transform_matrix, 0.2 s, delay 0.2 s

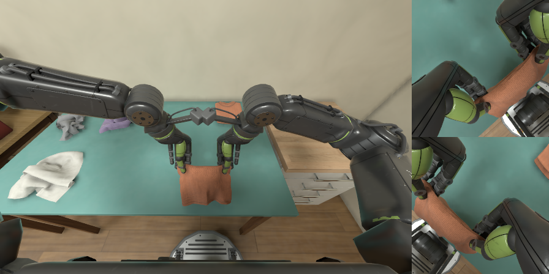R 315 -53 996, -50 7 -86, 85 24 -47, 3, tips 16 33 125, 23 51 126, 3 51 126, -12 47 122, -27 49 109. L 316 65 995, -50 -7 -86, -85 24 47, 2, tips 16 -34 124, 22 -51 126, 4 -51 126, -13 -47 122, -28 -49 109. Base. Head 0 48. Camera 101 0 1371, 67 0 -74, 0 -100 0
right matrix: -0.175 0.848 -0.501 0.315 0.968 0.242 0.072 -0.053 0.182 -0.472 -0.863 0.996; gripper: 0.003; thumb: 0.016 0.033 0.125; index: 0.023 0.051 0.126; middle: 0.003 0.051 0.126; ring: -0.012 0.047 0.122; little: -0.027 0.049 0.109
left matrix: -0.175 -0.847 -0.503 0.316 -0.967 0.244 -0.074 0.065 0.185 0.473 -0.861 0.995; gripper: 0.002; thumb: 0.016 -0.034 0.124; index: 0.022 -0.051 0.126; middle: 0.004 -0.051 0.126; ring: -0.013 -0.047 0.122; little: -0.028 -0.049 0.109
base: 0.000 0.000 0.000
head: 0.002 0.836

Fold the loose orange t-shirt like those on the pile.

right matrix: -0.175 0.848 -0.500 0.361 0.968 0.242 0.072 -0.054 0.182 -0.471 -0.863 0.969; gripper: 0.000; thumb: 0.017 0.054 0.118; index: 0.020 0.039 0.121; middle: 0.004 0.044 0.123; ring: -0.012 0.048 0.122
left matrix: -0.175 -0.847 -0.502 0.363 -0.967 0.244 -0.075 0.065 0.186 0.472 -0.862 0.968; gripper: 0.000; thumb: 0.017 -0.052 0.118; index: 0.020 -0.041 0.122; middle: 0.005 -0.046 0.123; little: -0.028 -0.050 0.109
head: 0.005 0.835
